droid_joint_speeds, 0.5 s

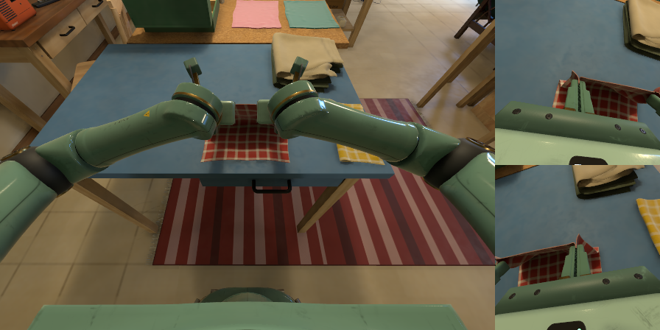R joints 75 26 -72 116 60 -116 113, 584 -77 879, 74 0 -67, 0 -100 -1, 2. L joints 73 26 -69 117 58 -116 110, 584 81 879, 75 -1 -66, -2 -100 0, 2. Torso joints 211. Base. Head 0 57. Camera 194 0 1230, 54 0 -84, 0 -100 0

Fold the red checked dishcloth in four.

[-0.22, 0.06, -0.32, 0.20, -0.87, 0.04, 0.23, 1.00, -0.23, 0.10, -0.32, 0.21, -0.94, 0.17, 0.18, 0.99, 0.000, 0.000, 0.000, 0.000, 0.00, 0.00]
